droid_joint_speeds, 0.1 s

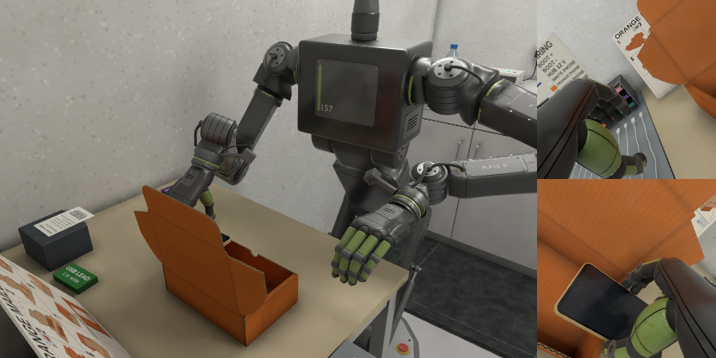R joints 31 13 -27 113 8 -103 32, 501 -122 908, 1 0 -100, 100 -3 1, 69, tips 15 4 125, 23 88 126, 7 88 125, -10 42 56, -22 42 51. L joints 55 75 -82 136 -7 -51 88, 459 225 940, 52 -10 -85, -83 16 -53, 52, tips 15 -14 124, 21 -80 125, 4 -81 125, -12 -81 122, -27 -83 109. Torso joints 415. Base. Camera 985 472 1402, -70 -56 -44, -62 79 -2

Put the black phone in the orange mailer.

[0.53, -0.12, -0.87, -0.43, 0.11, 0.04, 0.80, 0.43, 0.000, 0.000, 0.000, 0.000, 0.000, 0.000, 0.000, 0.000, 0.000, 0.000, 0.000, 0.000, 0.000, 0.000, 0.000, 0.01, 0.00, 0.00, 0.01, 0.01, 0.00, -0.01, 0.46, 0.000, 0.000, 0.000, 0.000, 0.000, 0.000, 0.000, 0.000, 0.000, 0.000, 0.000, 0.000, 0.000, 0.000, 0.000, -0.003, 0.000, 0.000, 0.00]
